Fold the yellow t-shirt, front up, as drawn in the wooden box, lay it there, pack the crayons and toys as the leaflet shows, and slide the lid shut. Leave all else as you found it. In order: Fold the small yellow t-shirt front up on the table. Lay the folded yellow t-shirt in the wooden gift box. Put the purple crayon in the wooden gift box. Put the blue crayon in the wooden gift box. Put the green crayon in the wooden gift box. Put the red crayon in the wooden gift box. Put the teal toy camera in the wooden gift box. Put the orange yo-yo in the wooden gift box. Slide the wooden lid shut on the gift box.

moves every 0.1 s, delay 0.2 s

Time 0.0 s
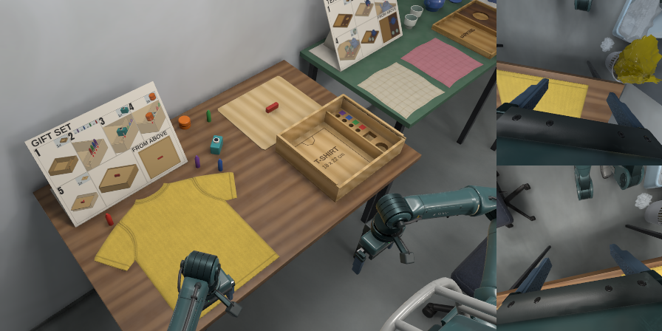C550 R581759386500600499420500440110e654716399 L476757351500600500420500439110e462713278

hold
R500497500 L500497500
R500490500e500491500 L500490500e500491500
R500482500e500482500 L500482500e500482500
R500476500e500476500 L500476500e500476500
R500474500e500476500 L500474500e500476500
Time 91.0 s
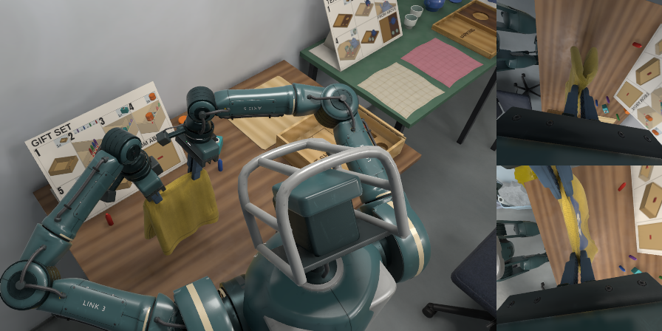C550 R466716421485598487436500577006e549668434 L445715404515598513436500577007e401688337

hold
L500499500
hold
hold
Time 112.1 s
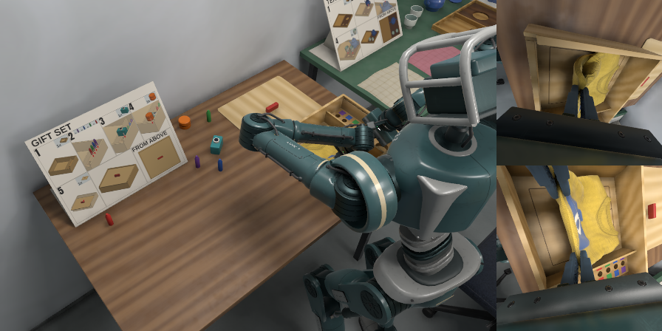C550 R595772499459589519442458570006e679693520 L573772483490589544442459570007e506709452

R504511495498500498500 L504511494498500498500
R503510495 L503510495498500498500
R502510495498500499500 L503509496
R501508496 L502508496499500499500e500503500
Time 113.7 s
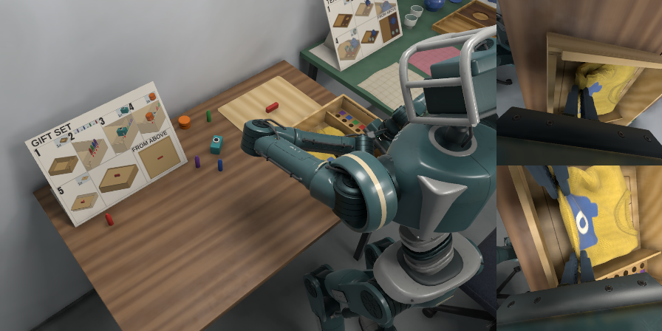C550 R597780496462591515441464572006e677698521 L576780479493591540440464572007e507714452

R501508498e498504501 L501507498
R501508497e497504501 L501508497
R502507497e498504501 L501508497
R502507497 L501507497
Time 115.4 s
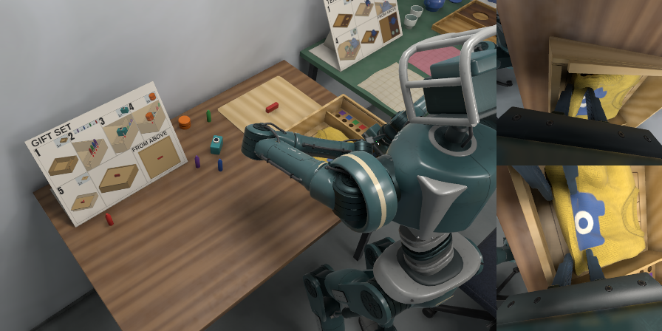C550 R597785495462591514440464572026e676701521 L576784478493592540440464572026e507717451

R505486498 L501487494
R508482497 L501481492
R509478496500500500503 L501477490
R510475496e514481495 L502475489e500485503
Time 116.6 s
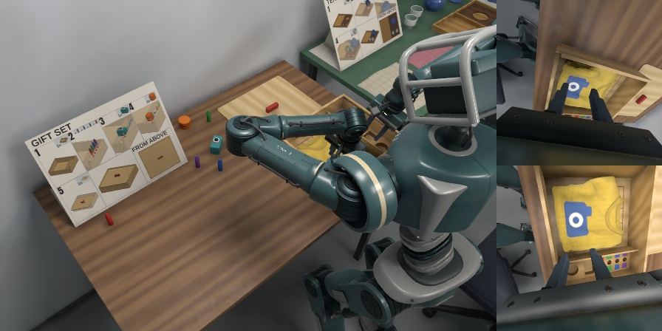C550 R599757498476597506427478565039e680678516 L568756473499597525426482565040e497702442

R497496503
L500500500
hold
R499501501500501500503 L499500502
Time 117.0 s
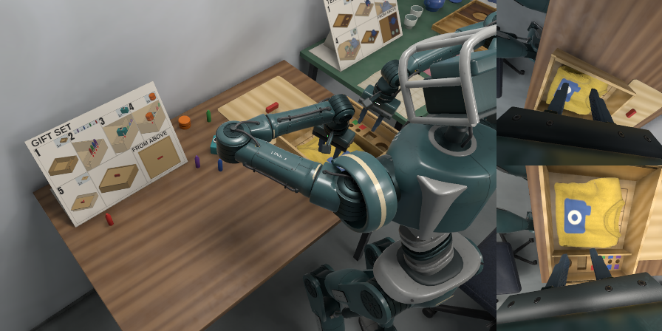C550 R597753502485599503420486558039e674674517 L561752473501599516419491559040e491699434

R496501509500502499500 L496502509498502501500
R492502517499504498500 L493503518496503502500
R489504523499505497500 L490505525495505502500
R487506526499506496505 L489507527495506502497
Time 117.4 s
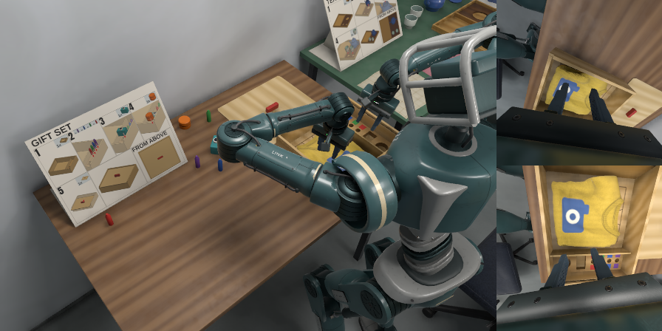C550 R595753505486599503421487560042e672675517 L559753476500599513421492561040e492699436

R486508527499507496500e480504503 L488510527494506502500
R487511527499508496504e478505503 L488512527494507503500
R488513525499508495500e478507503 L488514525493508503500
R490515522499508495503e478510503 L490515521493508503500
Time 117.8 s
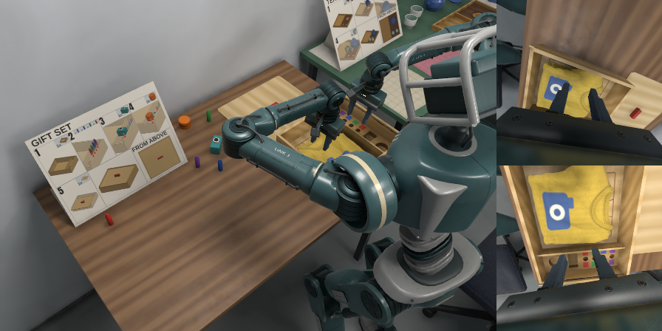C550 R589757516492600502427493568051e665677519 L554757488497600504427495568037e496701441

R492517517499508495500e481510502 L492517515493508503500
R495519512499508496500e484510502 L494519509494507503500
R497522508 L495522504496504503500
R499525505 L495525500
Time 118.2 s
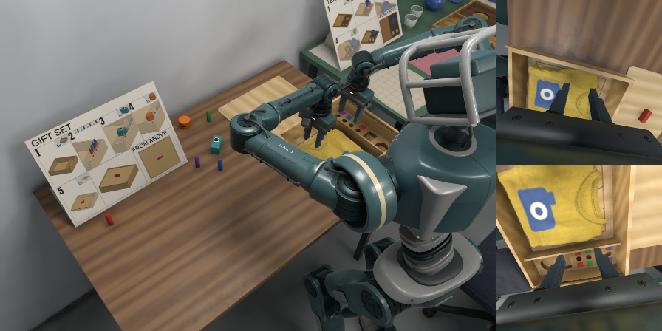C550 R586763523499600501434499575054e658680519 L551763494494600495434499575037e499703445

R499526504500500500500 L496526498499500501500
R499525502 L496525498
R500522501 L497522498
R501518500 L498518498
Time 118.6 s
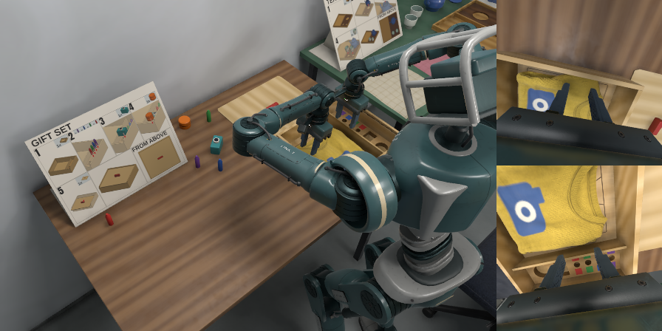C550 R585773525500600500436500577054e654685520 L549773494491599492436501577037e501707447

R500514500 L498515498e500502500
R500512500 L498511499e500501500
L499506500
R500502500
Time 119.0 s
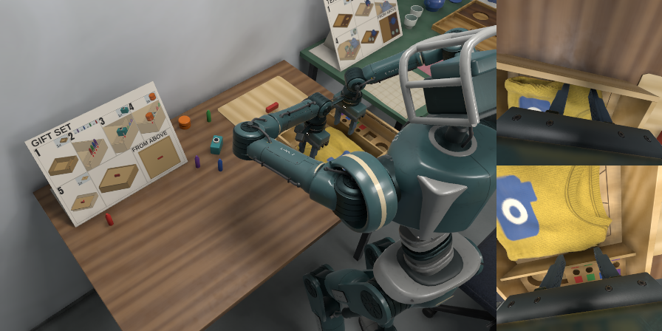C550 R586781525500600500436500577054e652691521 L548781493491599492436500577037e501710446

hold
hold
R500502500 L500502500
R500505500 L500505499
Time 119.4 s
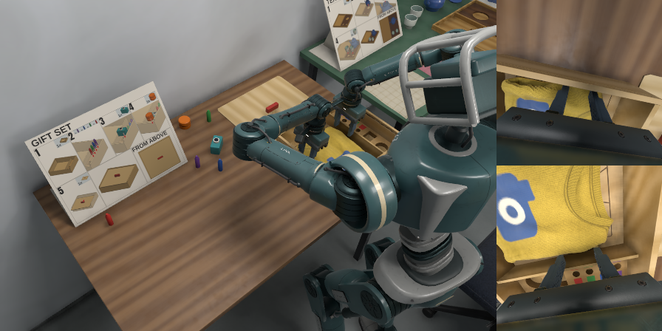C550 R586781525500600500436500577054e652691521 L548781493491599492436500577037e501711446

R500509501 L499508499
R500510501 L499510499
R500511500 L499511499
R501511500 L499511499
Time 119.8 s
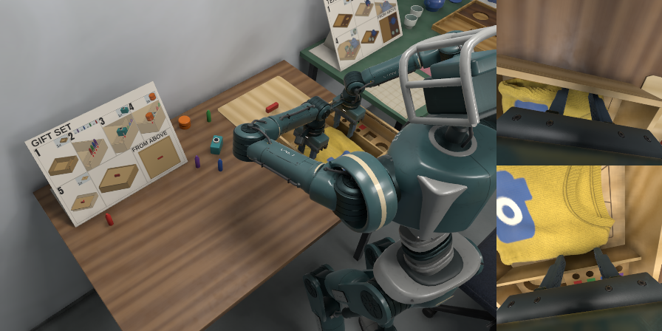C550 R586784525500600500436500577054e652692521 L548784493491599492436500577037e501712446

R501512500 L499511499
R500511501 L499510499500500500497
R500509500 L499509499
R500507500 L499507500
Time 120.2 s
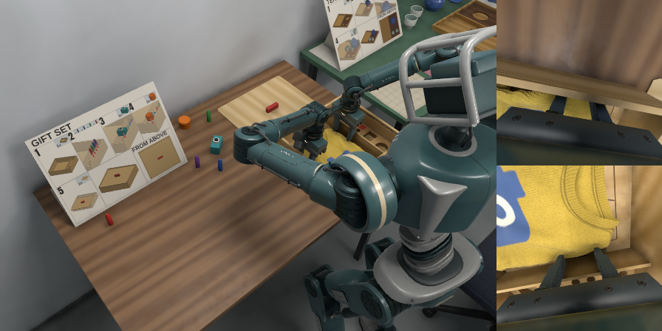C550 R586789525500600500436500577054e651695521 L547788493491599492436500577036e501714446

R500504500 L500504500
hold
hold
R501502500 L500503499500500500503
hold
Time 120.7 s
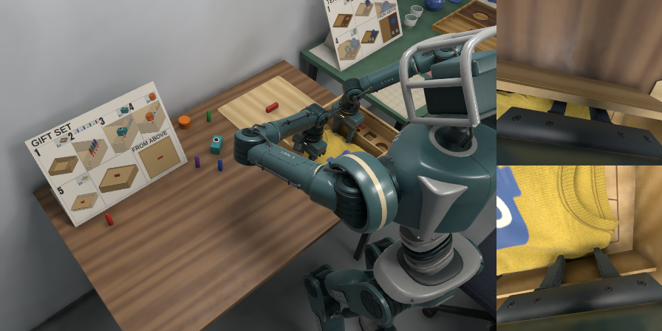C550 R586790525500600500436500577054e650697521 L547790493491599493436500577034e501715446

L499503500
L499503500499500500497
hold
hold
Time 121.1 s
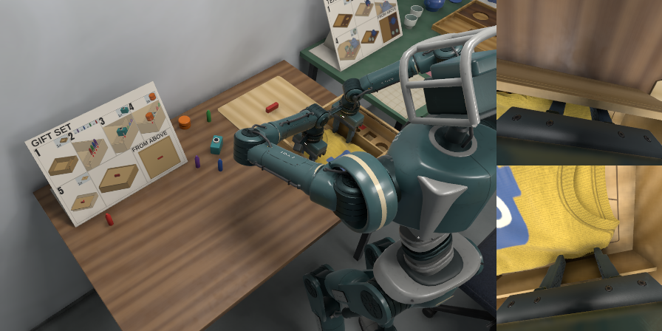C550 R586790525500600500436500577054e650697521 L547790493491599493436500577037e501715445

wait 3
R500502500 L500502500
L501502500500500500503
R500501500499500500500 L502501501500500499500
R499501499 L503501502
R499501499499500501500 L503501503501500499497
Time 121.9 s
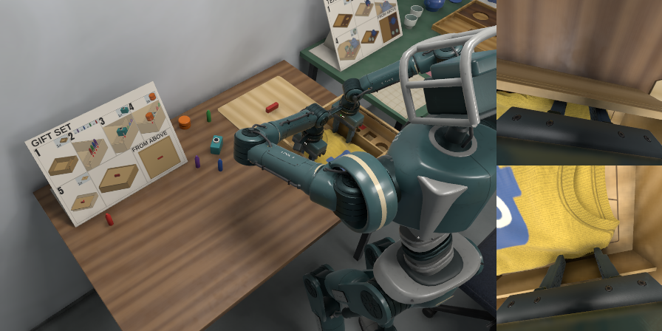C550 R586790525500600500436500577054e650697521 L547790493491599493436500577034e501715446

R498501498499500502500 L504501503501500498500
R498501498498500502500e502498500 L505501504502500497490
R498501498498500502500 L506501504502500497500
R498501498498500502500 L506501504502500498509
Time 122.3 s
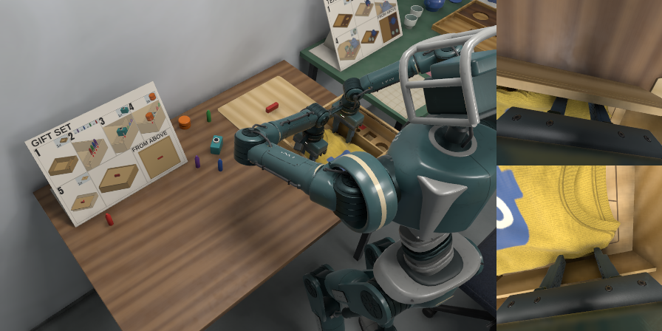C550 R585790525498600499436500577054e651697521 L549790494493600494436500577030e502716446

R497501497 L506501505502500498500
R497501497498500502500 L507501506502500497500
R496501497 L507502505
R497501498499500502500 L507501505501500498500
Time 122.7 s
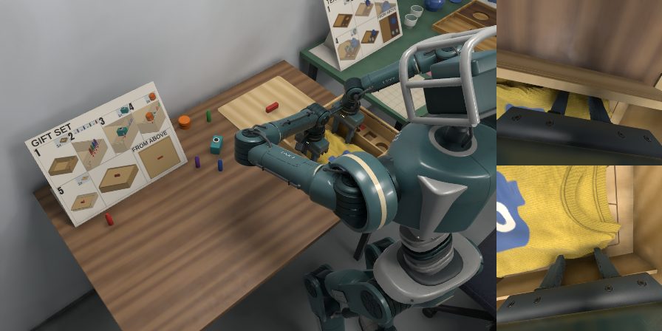C550 R584790524496600496436500577054e651697522 L551790496496600497436500577036e502717446

R497501497499500502500 L506501505502500498500
R498501498 L505501505
R498500498499500501500 L504501504501500498500
hold
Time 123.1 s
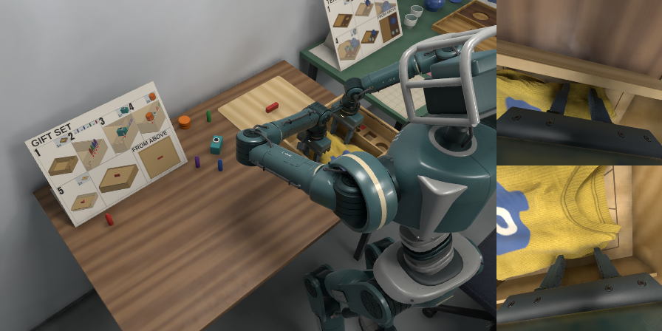C550 R583790523493600495436499577054e652698522 L553790498499600499436500577036e503717447

R499501499499500500500
L500501500
R500501500
hold
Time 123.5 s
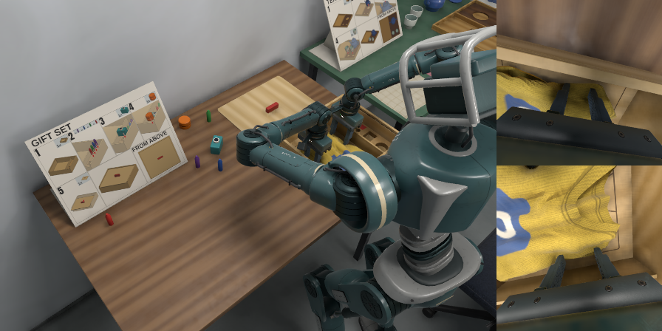C550 R583790523492600494436500577054e652698522 L554790499500600500436500577036e503718447

R500500500 L500500500
R500494500 L499495500
R501488501 L499488499
R501481501 L498482499
R501477501 L498478498
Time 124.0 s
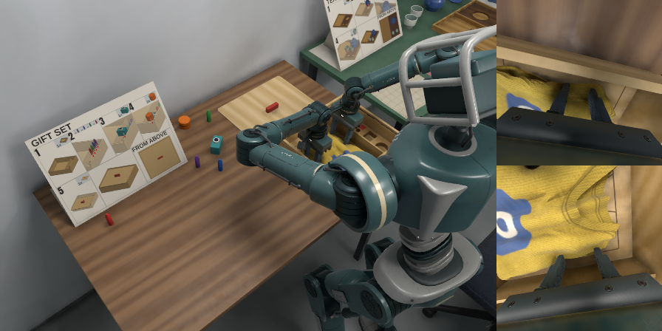C550 R583789523492600494436500577054e652697522 L554789499500600500436500577036e503717447

R501474501 L497475498501500500500
R502474500 L497473498501500499500e493484496
R502473500 L497472498501500498500e493484495
R502473499 L497472498e493486494
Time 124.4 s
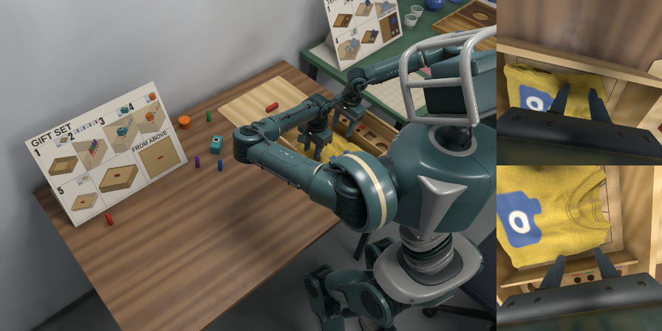C550 R584778523492600494436500577054e656691522 L553778498501600501436500577036e500711445

R502474498 L497475498501500499500e494487495
R503476498 L497477497501500499500
R503479498 L497480498
R502483498e503488498 L498483499501500499500
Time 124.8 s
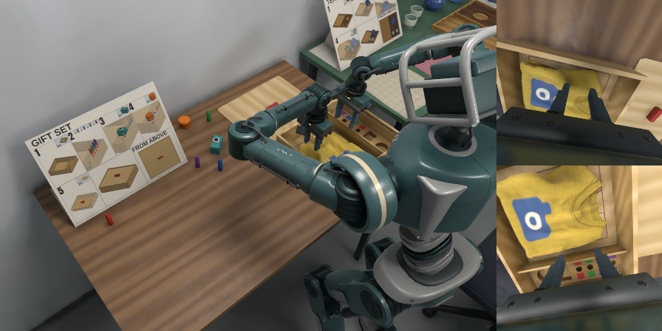C550 R584768523492600494436500577054e658687521 L552768497503600503436500577036e498707443

R501491499 L499491499
R500497500
hold
hold
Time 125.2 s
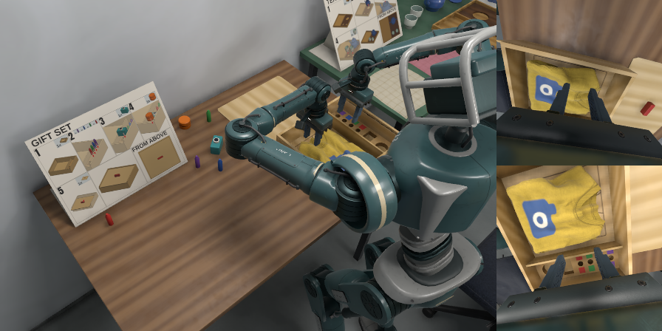C550 R585762522492600494436500577054e660682520 L552762496504600504436500577036e496704442

R502496500 L496495498499497500500
R504491500 L493489495499493500500
R506488499501500499500 L491484493500491500500
R508487499 L490482492500490500500
R508485499501500499500 L488481492499489500500
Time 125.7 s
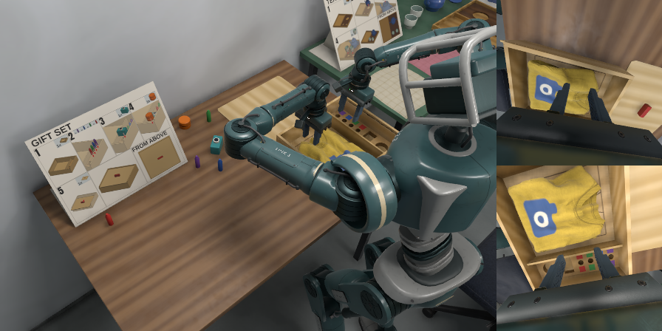C550 R586761522492600494436500577054e661682520 L550760495504600503432500574036e495703440

R509484499501500499500 L487481491499488501500
R510484498 L486483489499488501500
R512485499501500499500 L483484487499487500500
R513486499501500498500 L481488486499486500500
